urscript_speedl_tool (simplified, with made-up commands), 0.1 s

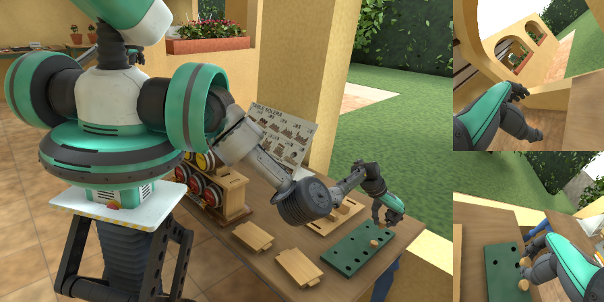R 530 628 765, 0 100 0, 100 0 -8, 17, tips 15 29 124, 24 60 126, 6 61 125, -10 43 56, -22 41 51. L -387 252 1317, -1 90 44, -21 43 -88, 81, tips 15 1 125, 21 -95 126, 4 -95 126, -13 -95 122, -27 -95 107. Base. Camera 712, 1 44 90, 100 -2 0

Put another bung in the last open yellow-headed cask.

right: speedl(in_tool([0.102, -0.105, -0.111, 0.03, -0.06, -0.58]), a=5)
right: rq_move(250)
right: set_thumb([0.000, 0.000, 0.000])
right: set_index([0.000, 0.000, 0.000])
right: set_middle([0.000, 0.000, 0.000])
right: set_ring([0.000, 0.000, 0.000])
right: set_little([0.000, 0.000, 0.000])
left: speedl(in_tool([0.000, 0.000, 0.000, 0.00, 0.00, 0.00]), a=5)
left: rq_move(40)
left: set_thumb([0.000, 0.000, 0.000])
left: set_index([0.000, 0.000, 0.000])
left: set_middle([0.000, 0.000, 0.000])
left: set_ring([0.000, 0.000, 0.000])
left: set_little([0.000, 0.000, 0.000])
set_base([0.000, 0.000, 0.00])
